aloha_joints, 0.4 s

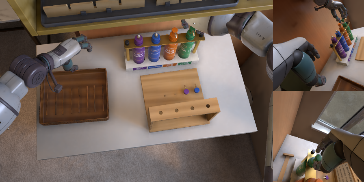R joints 127 21 -118 67 90 -108 146, 844 -227 264, -1 -4 -100, -30 -95 4, 32, tips 21 32 154, 30 84 155, 6 84 155. L joints 115 66 -98 108 90 -29 -1, 756 235 268, 23 -21 -95, -71 63 -31, 67, tips 22 -14 153, 30 -102 155, 6 -102 154. Torso joints 481. Base. Camera 263 77 1195, 33 -4 -94, -13 -99 0
[2.006, 1.157, -1.710, 1.882, 1.567, -0.500, -0.014, 0.56, 0.022, -0.014, 0.153, 0.030, -0.102, 0.155, 0.006, -0.102, 0.154, 2.214, 0.364, -2.053, 1.164, 1.577, -1.893, 2.554, 0.26, 0.021, 0.032, 0.154, 0.030, 0.084, 0.155, 0.006, 0.084, 0.155, 0.481, 0.000, 0.000, 0.000]

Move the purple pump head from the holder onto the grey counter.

[2.005, 1.156, -1.710, 1.880, 1.568, -0.500, -0.016, 0.56, 0.022, -0.014, 0.153, 0.030, -0.102, 0.154, 0.006, -0.102, 0.154, 2.210, 0.453, -2.052, 1.389, 1.547, -1.835, 2.599, 0.27, 0.021, 0.032, 0.154, 0.030, 0.084, 0.155, 0.006, 0.084, 0.155, 0.481, 0.000, 0.000, 0.000]
